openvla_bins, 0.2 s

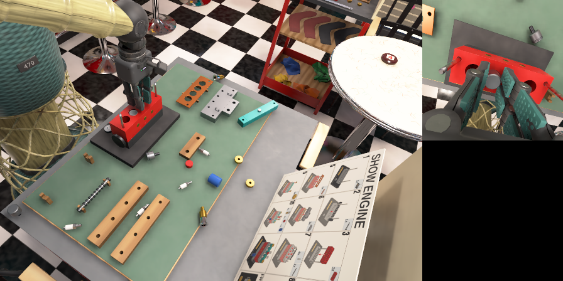R -203 -118 795, -10 61 78, -49 65 -57, 21. Base. Camera 724, 10 -59 -80

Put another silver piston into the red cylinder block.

127 131 132 128 128 128 0 128 128 128
